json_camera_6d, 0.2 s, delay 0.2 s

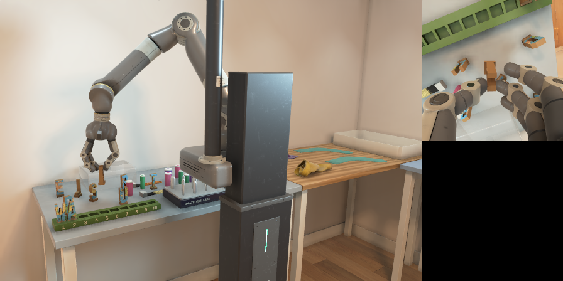R -427 94 1383, -9 98 20, -98 -5 -18, 9, tips 0 -19 177, 30 26 178, 0 13 179, -30 26 178. Base. Camera 555, 2 -98 -21
{"arm": {"position": [-0.427, 0.094, 1.383], "rotation": [0.161, 0.214, -0.963, -0.983, -0.049, -0.175], "gripper": 0.009, "thumb": [0.000, -0.019, 0.177], "index": [0.030, 0.026, 0.178], "middle": [0.000, 0.013, 0.179], "ring": [-0.030, 0.026, 0.178]}, "base": [0.000, 0.000, 0.000]}

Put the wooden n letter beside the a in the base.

{"arm": {"position": [-0.435, 0.101, 1.335], "rotation": [0.707, 0.163, -0.688, -0.704, 0.077, -0.706], "gripper": 0.000, "thumb": [0.000, -0.014, 0.175], "index": [0.030, 0.026, 0.178], "middle": [0.000, 0.003, 0.176], "ring": [-0.030, 0.026, 0.178]}, "base": [0.000, 0.000, 0.000]}
